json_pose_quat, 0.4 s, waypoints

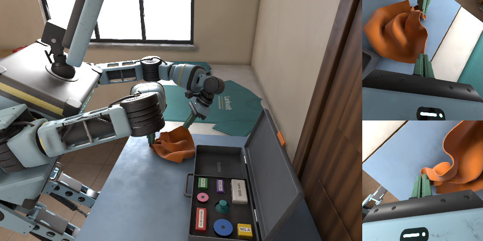R 396 64 19, 2 2 -100, 86 -50 1, 2. L 547 108 62, -54 -6 -84, -13 99 1, 2. Base. Camera 458 -780 603, 6 86 -50, 100 -8 0
{"right": {"position": [0.396, 0.064, 0.019], "rotation": [0.002, -0.867, -0.498, -0.014], "gripper": 0.002}, "left": {"position": [0.547, 0.108, 0.062], "rotation": [0.285, 0.065, -0.956, 0.012], "gripper": 0.002}, "base": [0.000, 0.000, 0.000]}

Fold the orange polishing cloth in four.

{"right": {"position": [0.392, 0.048, 0.078], "rotation": [0.072, -0.819, -0.562, -0.089]}, "left": {"position": [0.547, 0.108, 0.108], "rotation": [0.311, 0.161, -0.936, 0.048], "gripper": 0.000}}
